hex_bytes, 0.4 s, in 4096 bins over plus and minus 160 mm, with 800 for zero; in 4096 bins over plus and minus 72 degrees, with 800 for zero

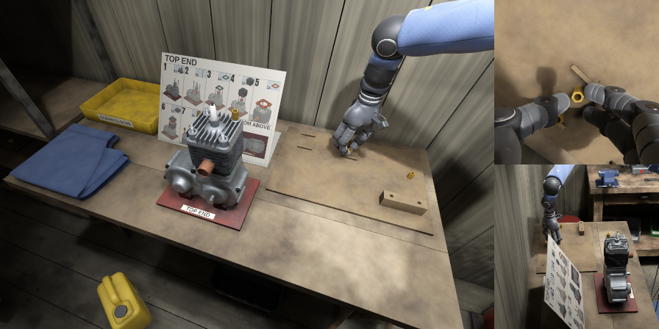R 344 568 603, 0 100 -1, -94 -1 -35, 16, tips 0 -20 177, 15 18 178, -15 19 178. Base. Camera 606, 0 74 68, 100 0 0

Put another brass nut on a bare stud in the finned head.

801806815800800800F728008447FA8007BF7FE8007B47FF800800800
